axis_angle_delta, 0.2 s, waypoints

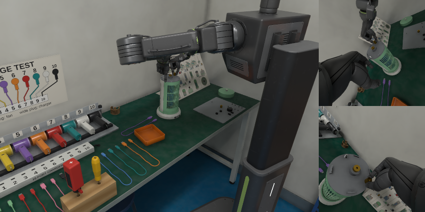R 562 63 1056, 0 2 -100, 89 45 1, 4, tips 10 25 105, 14 46 106, 6 37 64, -8 35 56, -18 34 50. L 431 204 1095, 0 -2 -100, -86 50 -1, 23, tips 13 -15 104, 13 -64 105, 6 -37 62, -8 -33 55, -18 -33 50. Base. Camera -588 836 1582, 76 -45 -48, -50 -87 2

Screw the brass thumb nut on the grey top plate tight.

right position: -0.1 -0.1 0.0; gripper: 0.0; thumb: 0.4 0.0 0.0; index: -0.1 0.3 0.0; ring: 0.0 0.0 0.0; little: 0.0 0.0 -0.1
left position: 0.0 0.0 0.0; rotation: 0.66 0.75 0.00 0.1; gripper: 2.3; thumb: 0.0 0.0 0.0; index: 0.0 0.0 0.0; middle: 0.0 0.0 0.0; ring: 0.0 0.0 0.0; little: 0.0 0.0 -0.1
base: 0.0 0.0 0.0
